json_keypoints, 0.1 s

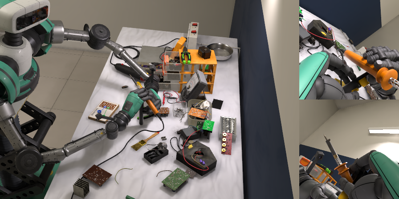R 594 67 146, 50 80 -34, 10 34 94, 7, tips 27 48 119, 20 74 128, 4 65 127, -13 56 121, -27 58 110. L 591 58 97, -51 -86 -2, -86 51 3, 19, tips 15 -28 125, 24 -62 126, 7 -62 126, -10 -42 59, -21 -41 54. Base. Camera 787 -1329 1181, -10 80 -59, 99 15 4
{"right": {"points": [534.3, -28.6, 187.0, 592.8, 62.4, 133.3, 595.5, 71.5, 158.5], "thumb": [26.6, 47.6, 119.5], "index": [19.5, 74.1, 127.9], "middle": [4.0, 65.0, 126.5], "ring": [-12.7, 56.0, 121.5], "little": [-27.2, 57.8, 109.5]}, "left": {"points": [652.3, 161.5, 98.9, 574.4, 68.2, 97.4, 608.0, 48.3, 96.3], "thumb": [14.7, -27.8, 124.8], "index": [23.9, -61.9, 126.0], "middle": [6.5, -61.8, 126.3], "ring": [-10.3, -42.2, 59.1], "little": [-21.3, -40.9, 53.6]}, "base": [0.0, 0.0, 0.000]}

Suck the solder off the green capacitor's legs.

{"right": {"points": [537.4, -27.4, 173.5, 596.6, 64.6, 123.1, 598.6, 71.4, 141.9], "thumb": [17.5, 52.6, 116.6], "index": [20.0, 47.6, 120.9], "middle": [4.7, 56.2, 122.4], "ring": [-12.9, 54.4, 120.8], "little": [-27.2, 57.7, 109.5]}, "left": {"points": [654.2, 161.5, 97.8, 574.0, 69.5, 96.7, 611.9, 47.0, 95.3], "thumb": [14.7, -25.8, 124.8], "index": [23.9, -63.9, 125.9], "middle": [6.9, -65.3, 126.3], "ring": [-10.5, -42.2, 59.0], "little": [-21.1, -41.0, 53.3]}}
